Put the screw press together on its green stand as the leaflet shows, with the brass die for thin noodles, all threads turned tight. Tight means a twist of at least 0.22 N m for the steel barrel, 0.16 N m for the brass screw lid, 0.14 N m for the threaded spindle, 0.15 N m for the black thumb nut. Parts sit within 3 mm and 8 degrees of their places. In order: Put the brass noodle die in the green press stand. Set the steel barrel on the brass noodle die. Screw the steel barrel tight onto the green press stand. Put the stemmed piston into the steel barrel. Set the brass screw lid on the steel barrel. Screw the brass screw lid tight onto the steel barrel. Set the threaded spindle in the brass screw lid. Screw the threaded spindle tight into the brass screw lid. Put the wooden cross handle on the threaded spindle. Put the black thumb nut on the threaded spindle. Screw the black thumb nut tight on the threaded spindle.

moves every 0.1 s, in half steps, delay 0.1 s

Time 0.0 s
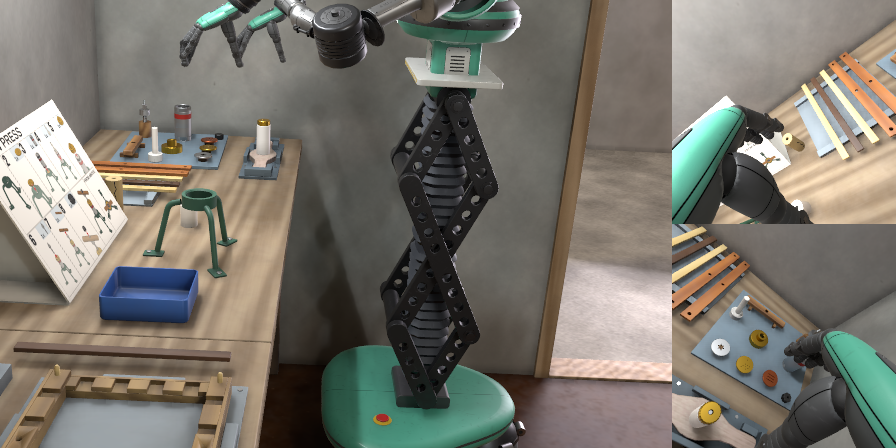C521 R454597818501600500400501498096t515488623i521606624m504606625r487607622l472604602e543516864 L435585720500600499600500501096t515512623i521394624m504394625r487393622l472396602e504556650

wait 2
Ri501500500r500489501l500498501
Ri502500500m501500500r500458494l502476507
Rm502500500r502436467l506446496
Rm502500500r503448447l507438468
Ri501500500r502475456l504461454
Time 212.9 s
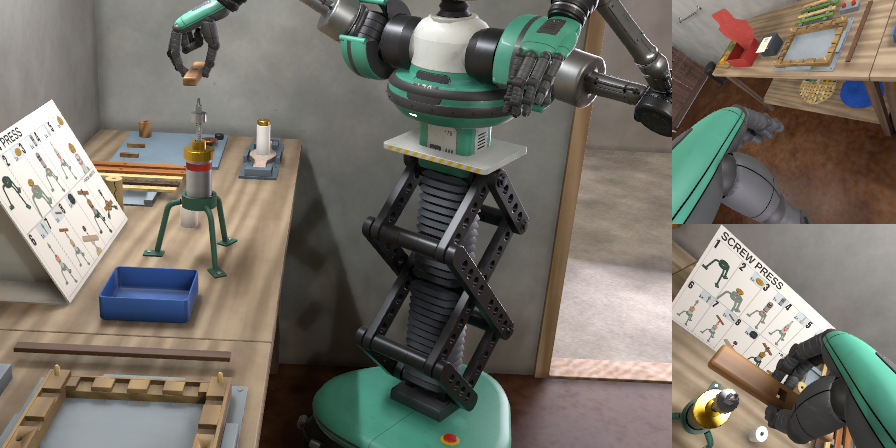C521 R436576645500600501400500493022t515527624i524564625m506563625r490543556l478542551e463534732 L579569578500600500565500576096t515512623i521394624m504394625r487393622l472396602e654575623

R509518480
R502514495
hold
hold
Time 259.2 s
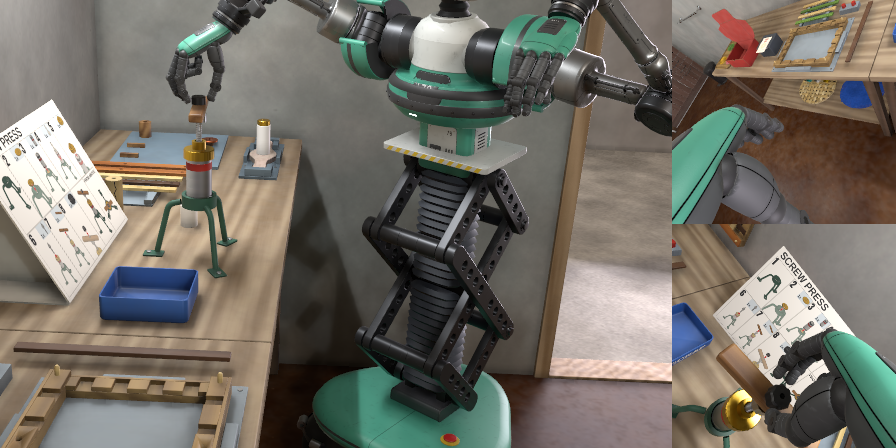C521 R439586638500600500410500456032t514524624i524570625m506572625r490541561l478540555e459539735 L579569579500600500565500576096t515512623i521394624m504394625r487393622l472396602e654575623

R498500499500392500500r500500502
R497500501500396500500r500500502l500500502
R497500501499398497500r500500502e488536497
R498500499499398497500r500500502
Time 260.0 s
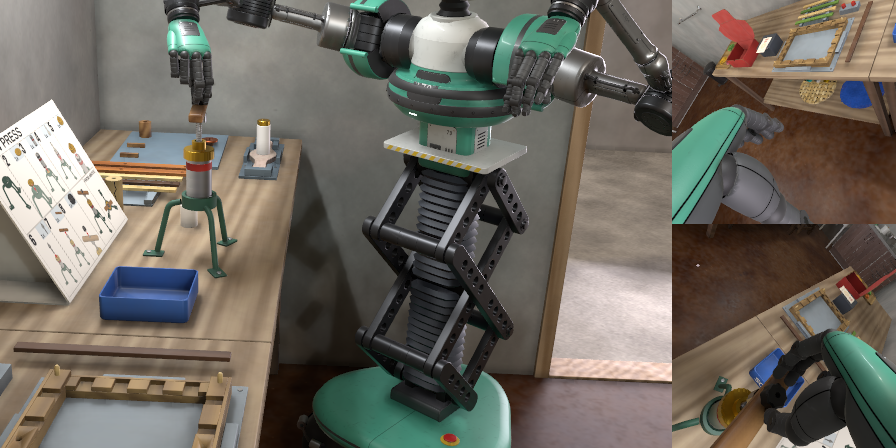C521 R439586638499600500545501411032t515523624i524570625m507570625r490541566l479539559e454555734 L579569579500600500565500576096t515512623i521394624m504394625r487393622l472396602e654575623

R502500501500436500500
R502500501502444501500
R502500501502464501500
hold
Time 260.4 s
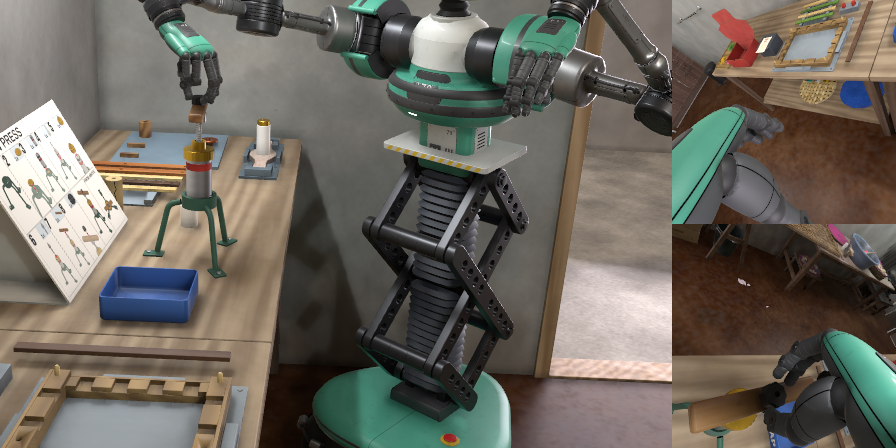C521 R439586638500600500583499445032t515523624i524570625m507570625r490541566l479539560e462556714 L579569579500600500565500576096t515512623i521394624m504394625r487393622l472396602e654575623

hold
hold
hold
hold
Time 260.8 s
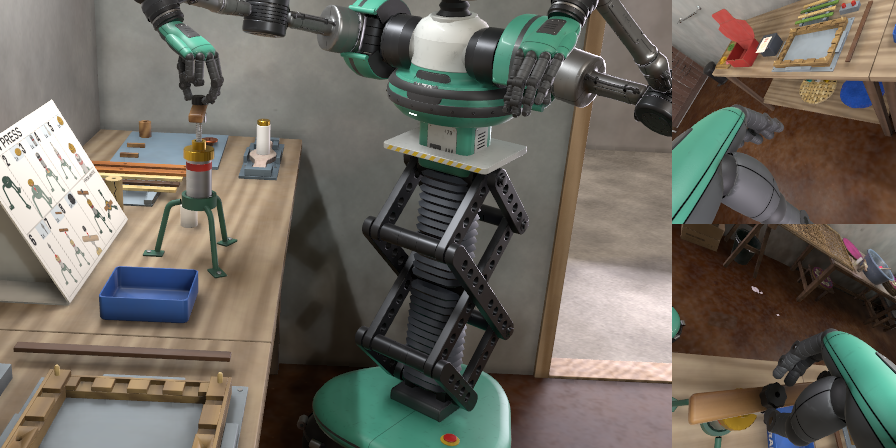C521 R439586638500600500587500450032t515523624i524570625m507570625r490541566l479539560e464555711 L579569579500600500565500576096t515512623i521394624m504394625r487393622l472396602e654575623

Rt500505500i500495500m500496500
hold
Rt500505500i500494500m500496500
Rt500499500i500494500m500496500
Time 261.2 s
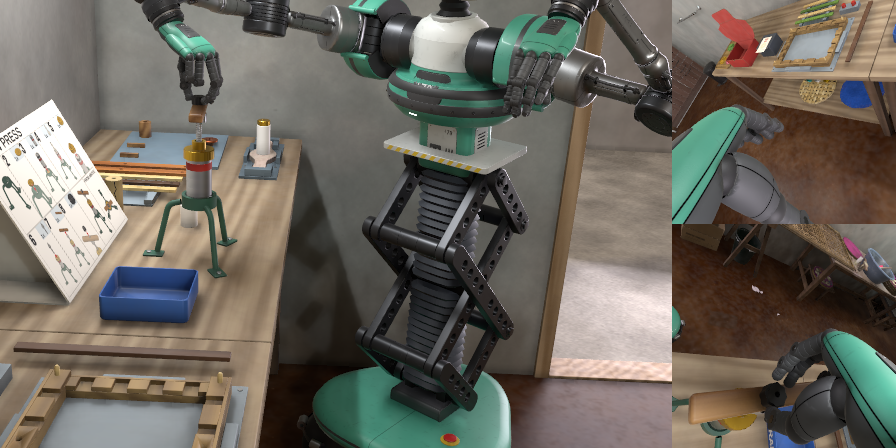C521 R439586638500600500586500450026t515526625i524566626m507567625r490541566l479539560e464555711 L579569578500600500565500576096t515512623i521394624m504394625r487393622l472396602e654575623

Ri500494500m500496500
Ri500499500m500496501
Rm500495500
Rm500495500
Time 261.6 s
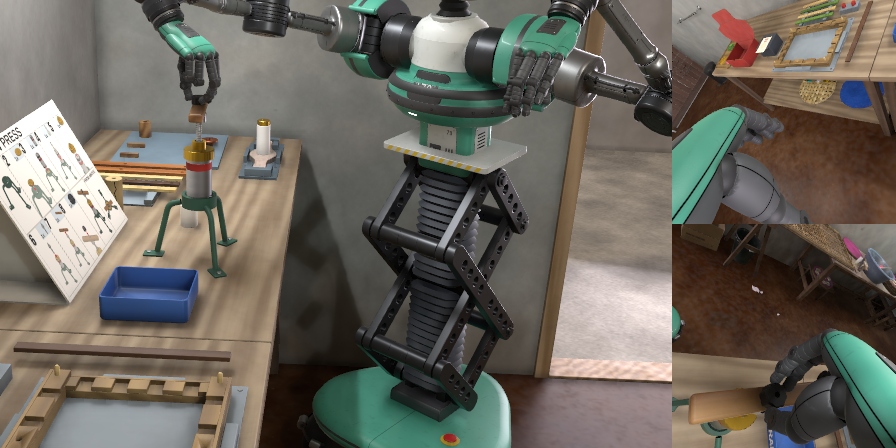C521 R439586638500600500586500450023t514525625i524562626m507562625r490541566l479539560e464555711 L579569578500600500565500576096t515512623i521394624m504394625r487393622l472396602e654575623

Rm500494500
Rt501503500i500498500m500499500
Rt501507499i499496499m500498498l500501499
Rt501508499i499496499m499498498r500500497l501500497
R499500502500508500500t501508498i499496499m499497498
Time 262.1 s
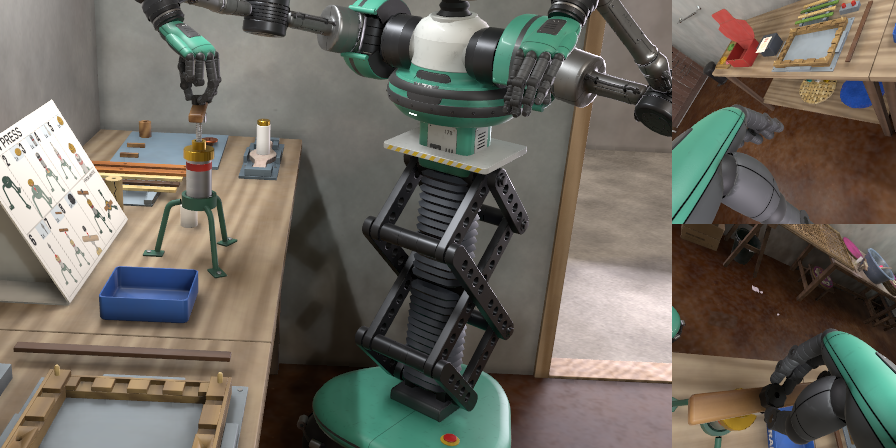C521 R439586638500600500586500450020t515525625i524562626m507559626r490541566l478539559e464555711 L579569578500600500565500576096t515512623i521394624m504394625r487393622l472396602e654575623

R500500500500522500500t501508498m500496498r500500497l501501497
R500500500500544500500r500500497l501500497e458498580
R499498502498568499500i499495498
R499498502498584499500t501509498r500500497l500500498
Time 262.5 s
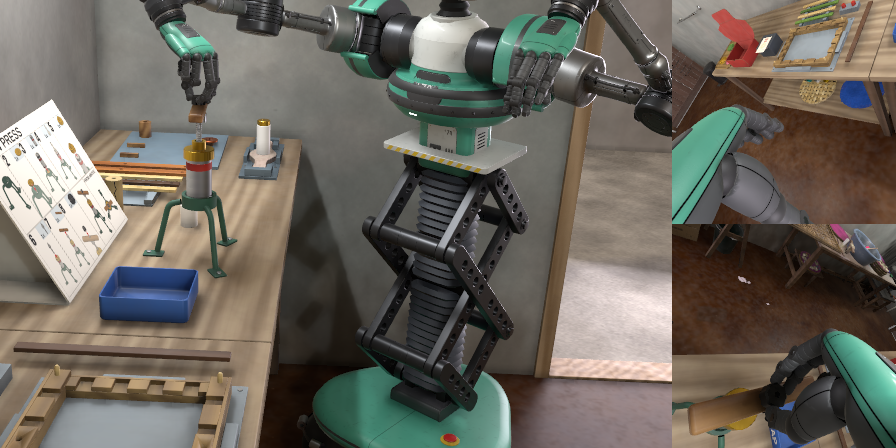C521 R439586638499600501576501435019t515526624i524561626m507559625r490541562l479540556e459555720 L579569578500600500565500576096t515512623i521394624m504394625r487393622l472396602e654575623

R499498502498594499500t501511497i499495498m499496498r500500497l500500498
R500498500498602499500t502512497i499494498m499495498e487474584
R502498501498604499500r500501497l500501498
R504496502498602499500
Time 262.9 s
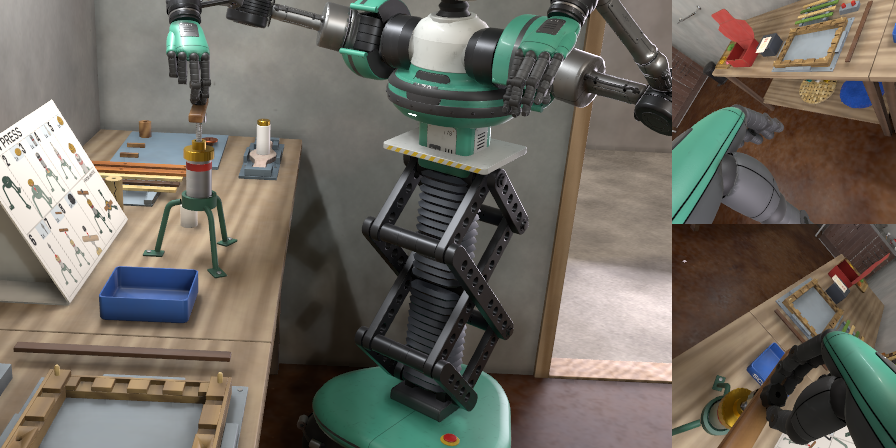C521 R438586638500600501518501402018t513527624i524561625m506559625r490540559l479539553e453552740 L579569579500600500565500576096t515512623i521394624m504394625r487393622l472396602e654575623

R504496500498602499500
R505498498500606500500e519450486
R505498498500608500500r499501499l500501499
R505498498501612503500e532452437
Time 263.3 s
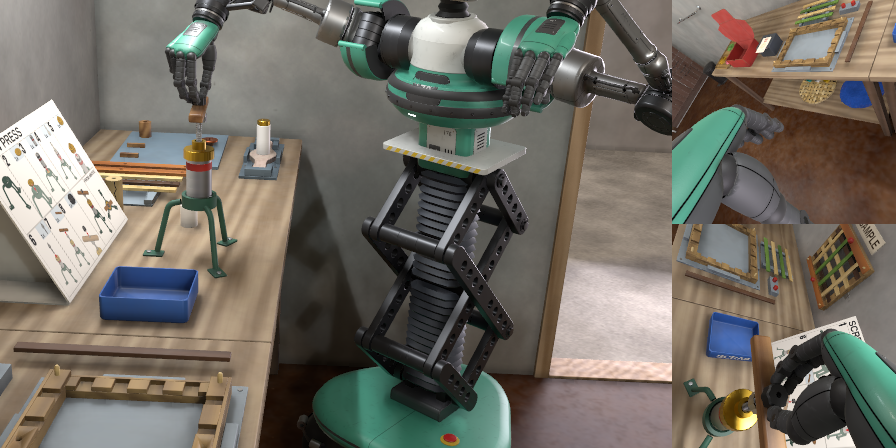C521 R438586639501600500453501412018t513527624i524561625m506559625r490541557l479540552e455544744 L579569579500600500565500576096t515512623i521394624m504394625r487393622l472396602e654575623

R506498496502616501500
R504498495502618501500t505511498r500501499l500501500e548470401
R506498496502608501500
R507496494501566503500
